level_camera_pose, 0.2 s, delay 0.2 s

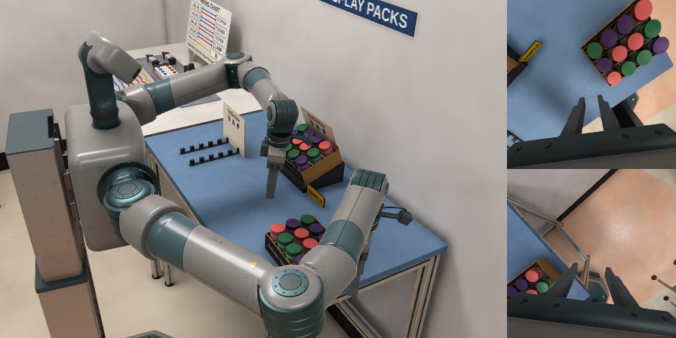R 237 849 880, 0 100 0, -34 0 -94, 66. L 49 853 1256, -11 99 4, -7 3 -100, 30. Base. Camera 1025, 0 53 85, 100 0 0
R559712470500600500466500406066 L512713564489599504493503400030 B500500500

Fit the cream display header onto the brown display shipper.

L507709587490599503527506404030
